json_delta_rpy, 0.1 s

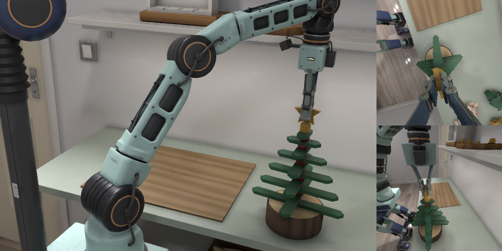R 450 -341 353, 0 0 -100, 100 -3 0, 9. Base. Camera -661 -467 746, 85 36 -38, 39 -92 2

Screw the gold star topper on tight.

{"arm": {"rotation": {"roll": 0.0, "pitch": -0.1, "yaw": -11.2}, "grip": 0.00}}
